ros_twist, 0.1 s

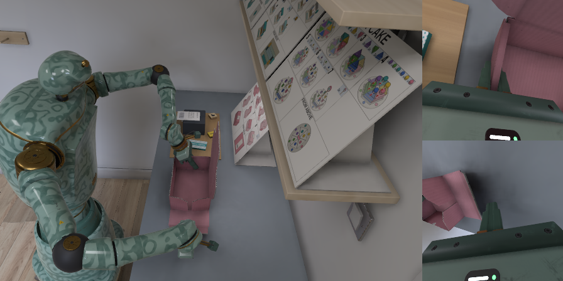R 561 -307 43, 1 49 -87, -1 -87 -49, 0. L 576 91 28, 51 0 -86, 0 -100 0, 9. Base. Camera 584 -935 993, 4 78 -62, 100 0 6

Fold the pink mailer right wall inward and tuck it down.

right_twist: {linear: {x: 0.004, y: 0.106, z: -0.123}, angular: {x: 0.00, y: 0.00, z: 0.00}}
right_gripper: {position: 0.000}
left_twist: {linear: {x: 0.000, y: 0.000, z: 0.000}, angular: {x: 0.00, y: 0.00, z: 0.00}}
left_gripper: {position: 0.000}
cmd_vel: {linear: {x: 0.000, y: 0.000}, angular: {z: 0.00}}
